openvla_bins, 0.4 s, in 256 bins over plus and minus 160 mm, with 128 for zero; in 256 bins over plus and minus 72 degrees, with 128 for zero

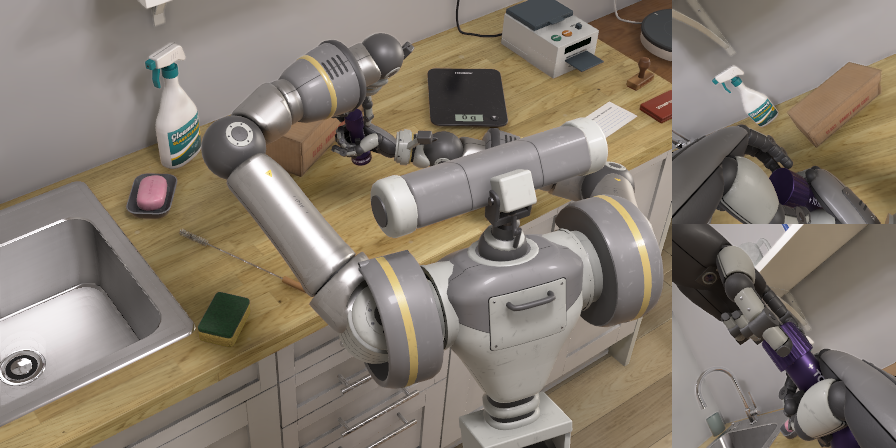R -3 -135 1826, -85 45 -26, -52 -77 37, 0, tips 0 48 93, 15 33 77, 5 32 62, -7 22 58, -14 24 65. L 34 -191 1809, 18 68 71, 81 31 -50, 39, tips 13 -14 104, 20 -65 105, 5 -65 105, -8 -34 56, -18 -32 50. Camera 1335, -1 -74 -67

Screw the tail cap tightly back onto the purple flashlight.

128 128 128 128 128 128 0 128 128 128 128 128 128 128 128 128 128 128 128 128 128 128 128 128 128 128 129 129 93 128 123 128 128 133 128 129 132 128 128 128 128 128 128 128
